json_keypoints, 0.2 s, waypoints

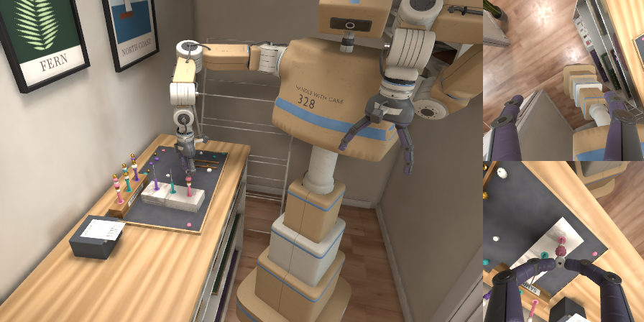R 394 -349 158, 0 0 -100, 32 95 0, 11, tips 0 -19 130, 0 8 131. L 333 237 456, 0 0 -100, 0 -100 0, 126, tips 0 75 146, 0 -74 147. Base. Camera 978 363 806, -66 -52 -54, -64 77 4
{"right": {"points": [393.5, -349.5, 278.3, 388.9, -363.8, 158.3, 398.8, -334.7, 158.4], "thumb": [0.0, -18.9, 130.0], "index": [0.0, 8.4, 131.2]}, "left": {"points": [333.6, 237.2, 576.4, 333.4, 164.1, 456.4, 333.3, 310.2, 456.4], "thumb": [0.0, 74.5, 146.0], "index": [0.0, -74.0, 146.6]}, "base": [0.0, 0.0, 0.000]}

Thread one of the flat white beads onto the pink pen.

{"right": {"points": [393.4, -349.6, 278.3, 388.6, -364.2, 158.3, 398.7, -334.5, 158.4], "thumb": [0.0, -20.4, 130.1], "index": [0.0, 8.9, 131.2]}, "left": {"points": [333.9, 237.4, 576.3, 333.5, 164.3, 456.3, 333.5, 310.4, 456.3]}, "base": [-0.1, -0.1, 0.000]}
